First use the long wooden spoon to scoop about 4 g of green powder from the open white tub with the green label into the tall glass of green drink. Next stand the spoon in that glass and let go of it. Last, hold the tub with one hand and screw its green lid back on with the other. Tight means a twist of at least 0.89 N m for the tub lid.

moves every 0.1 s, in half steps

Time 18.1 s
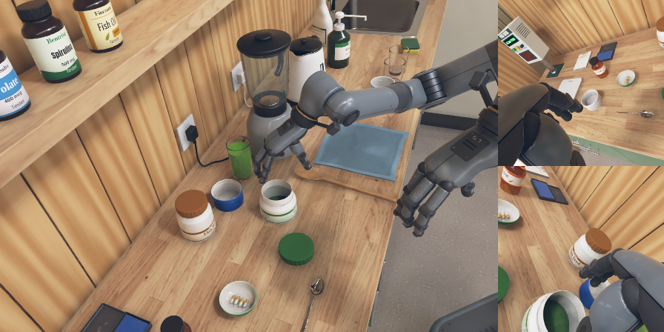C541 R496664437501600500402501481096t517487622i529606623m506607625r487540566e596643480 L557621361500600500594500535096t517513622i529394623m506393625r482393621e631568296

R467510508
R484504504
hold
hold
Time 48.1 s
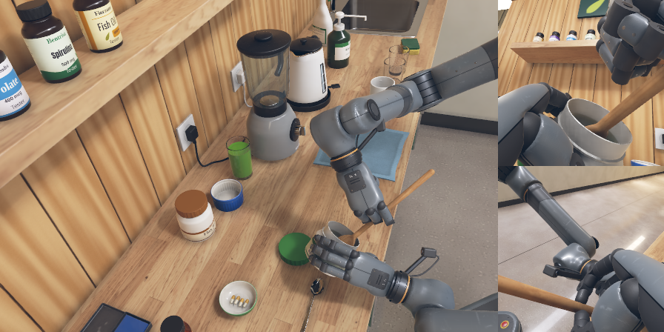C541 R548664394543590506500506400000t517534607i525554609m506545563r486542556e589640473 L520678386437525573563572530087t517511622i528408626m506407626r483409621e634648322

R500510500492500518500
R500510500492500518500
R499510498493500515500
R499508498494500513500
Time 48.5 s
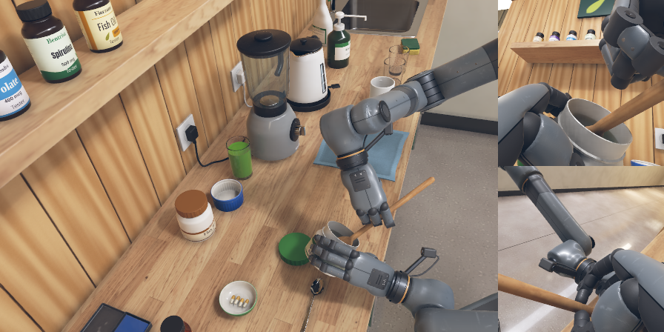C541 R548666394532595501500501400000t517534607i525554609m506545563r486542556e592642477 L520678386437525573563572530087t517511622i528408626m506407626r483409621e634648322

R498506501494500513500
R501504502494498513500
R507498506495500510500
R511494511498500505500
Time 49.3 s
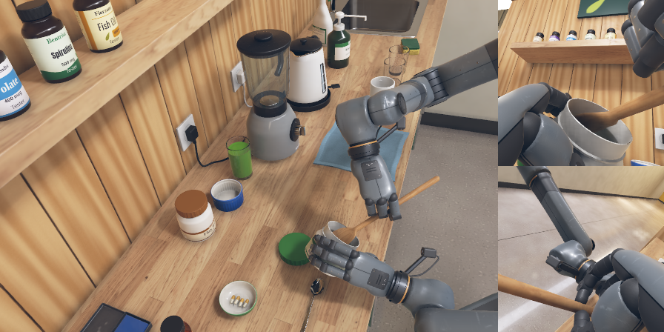C541 R551665397519598496500496400000t517534607i525554609m506545563r486542556e599644484 L520678386437525573563572530087t517511622i528408626m506407626r483409621e634648322

R532486518499500503500
R532486518498500505500
R537484518498500505500
R539482517498500505500
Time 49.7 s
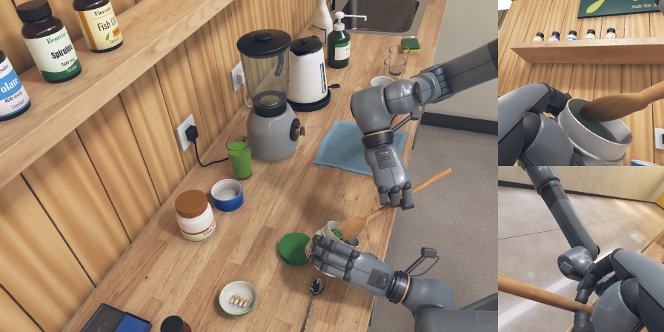C541 R558662401515599494500494400000t517534607i525554609m506545563r486542556e605645489 L520678386437525573563572530087t517511622i528408626m506407626r483409621e634648322

R541482517
R539482517499498503500
R531486514498498505500
R523490509
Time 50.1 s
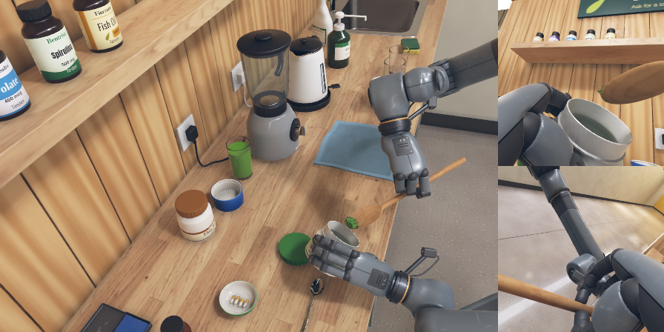C541 R566658405512599493501493400000t517534607i525554609m506545563r486542556e611645495 L520678386437525573563572530087t517511622i528408626m506407626r483409621e634648322

R512494504
hold
hold
hold
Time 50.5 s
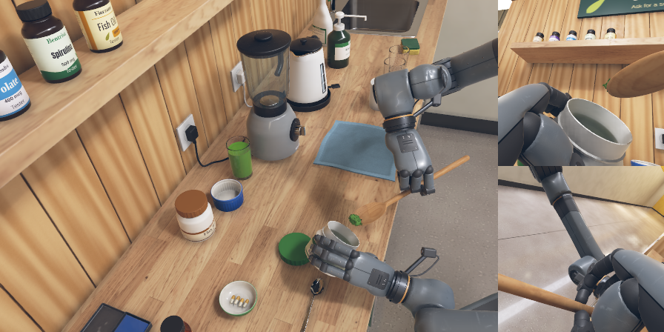C541 R567658405512599493501493400000t517534607i525554609m506545563r486542556e612644495 L520678386437525573563572530087t517511622i528408626m506407626r483409621e634648322

hold
hold
R499498503500504500500
R493498505500508500500
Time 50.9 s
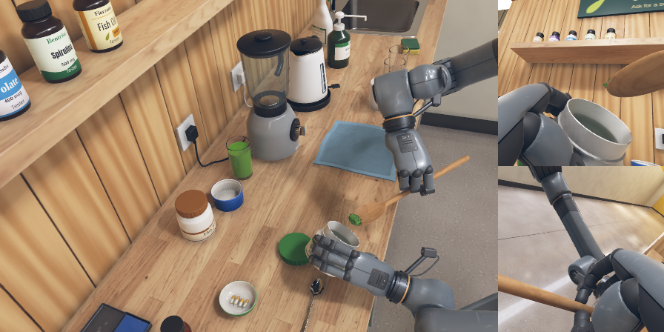C541 R567658405512599493500493400000t517534607i525554609m506545563r486542556e612644495 L520678386437525573563572530087t517511622i528408626m506407626r483409621e634648322

R486496508503514501500
R481494512503520501500
R472490517503526501500
R467490519503532501500
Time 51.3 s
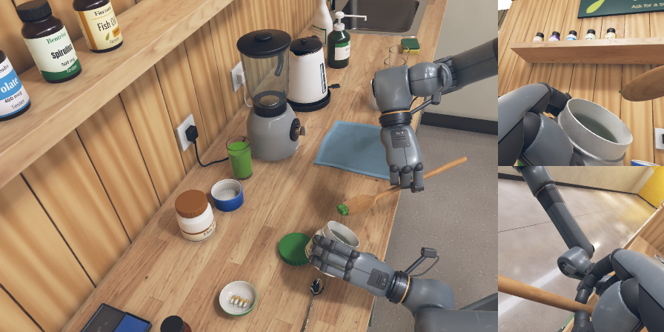C541 R564657407511599493488494401000t517534607i525554609m506545563r486542556e614644497 L520678386437525573563572530087t517511622i528408626m506407626r483409621e634648322

R460490519503534501500
R454490520504534500500
R450490519504536500500
R447490518504536500500
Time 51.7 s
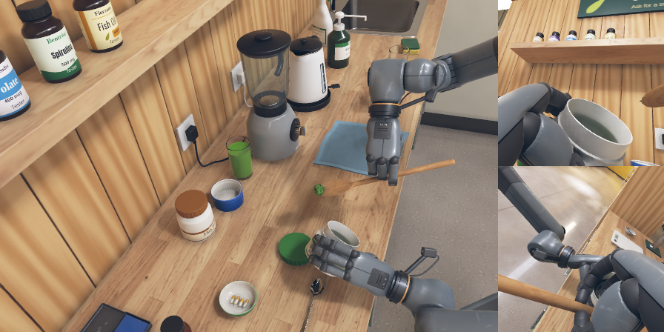C541 R553654412509599493460497408000t517534607i525554609m506545563r486542556e613643498 L520678386437525573563572530087t517511622i528408626m506407626r483409621e634648322

R443490520503536501500
R440492523503534501500e486500490
R439494525503534501500
R435496527502534499500
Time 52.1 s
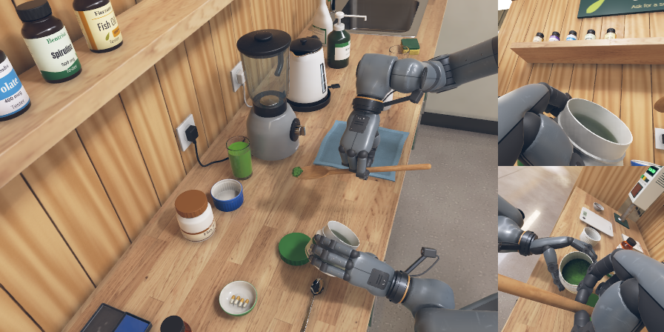C541 R540653417507599493438499422000t517534607i525554609m506545563r486542556e610642496 L520678386437525573563572530087t517511622i528408626m506407626r483409621e634648322

R432500530499532498500
R429500532497530499500
R427502534497530499500
R428502536497530499500
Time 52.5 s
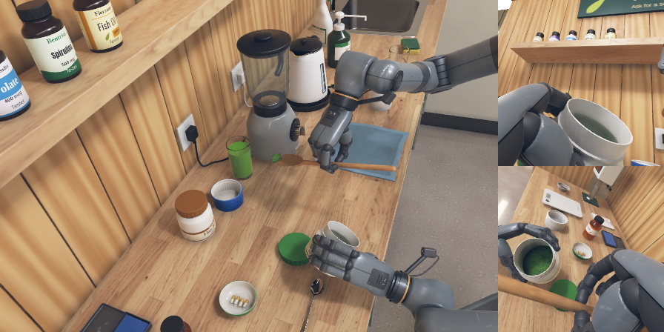C541 R524653424507599490421499439000t517534607i525554609m506545563r486542556e605641494 L520678386437525573563572530087t517511622i528408626m506407626r483409621e634648322

R426502537497530497500
R424502537497530497500
R421500541497530497500
R420500543497530499500
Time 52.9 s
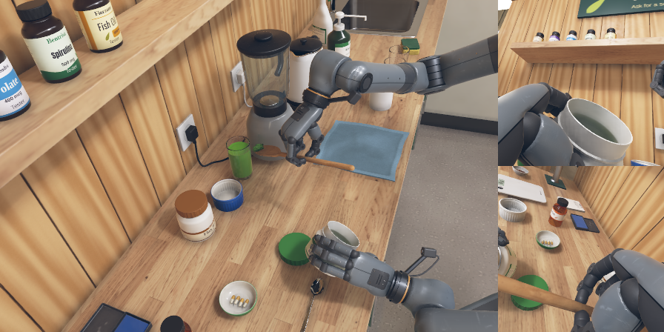C541 R508653433508599485409501458000t517534607i525554609m506545563r486542556e599639490 L520678386437525573563572530087t517511622i528408626m506407626r483409621e634648322

R420500543497530499500
R422502543497528499500
R431500539497524499500
R446500531499520498500
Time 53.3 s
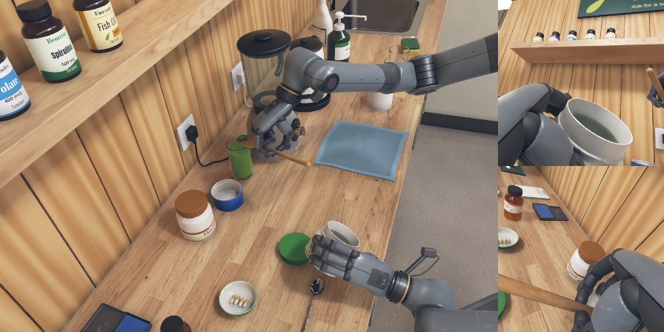C541 R491654442507598481403502477000t517534607i525554609m506545563r486542556e592635485 L520678386437525573563572530087t517511622i528408626m506407626r483409621e634648322

R464500522500514500500
R480498514501508502500
R492498507
R498498501
